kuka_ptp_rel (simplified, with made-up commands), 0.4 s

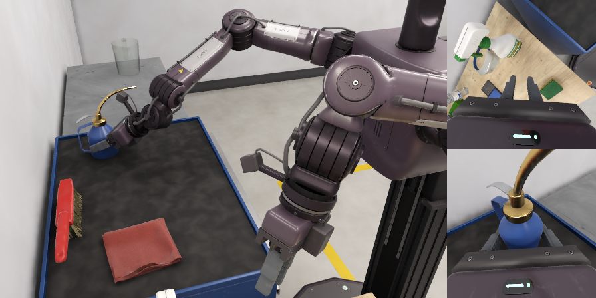R joints 102 38 -124 76 -43 -41 -26, 741 -368 42, 73 -46 -50, -53 -85 1, 76. L joints 152 55 -137 105 -78 16 76, 519 346 192, 33 8 -94, -77 -55 -32, 25. Torso joints 739. Camera 687 683 648, -24 -81 -54, -96 29 -1

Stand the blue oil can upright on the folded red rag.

R: PTP_REL {A1 0.69, A2 -1.57, A3 3.19, A4 2.11, A5 -5.68, A6 -1.54, A7 2.79}
R: GRIP(66.3)
L: PTP_REL {A1 0.14, A2 0.19, A3 -0.03, A4 0.13, A5 -0.08, A6 -0.05, A7 -0.04}
